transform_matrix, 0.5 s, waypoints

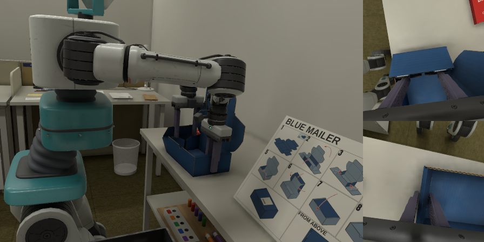R 492 -74 27, 0 0 -100, -4 100 0, 27. L 484 146 82, 1 0 -100, 100 4 1, 73. Base. Camera -11 -870 447, 41 87 -27, 91 -40 8
right matrix: -0.999 -0.041 -0.003 0.492 -0.041 0.999 0.005 -0.074 0.003 0.005 -1.000 0.027; gripper: 0.027
left matrix: -0.043 0.999 0.011 0.484 0.999 0.043 -0.005 0.146 -0.005 0.011 -1.000 0.082; gripper: 0.073
base: 0.000 0.000 0.000

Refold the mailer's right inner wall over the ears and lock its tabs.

right matrix: -0.999 -0.042 -0.004 0.493 -0.042 0.999 0.005 -0.078 0.003 0.005 -1.000 0.026; gripper: 0.000
left matrix: -0.042 0.999 0.005 0.481 0.999 0.042 -0.001 0.147 -0.002 0.005 -1.000 0.073; gripper: 0.074
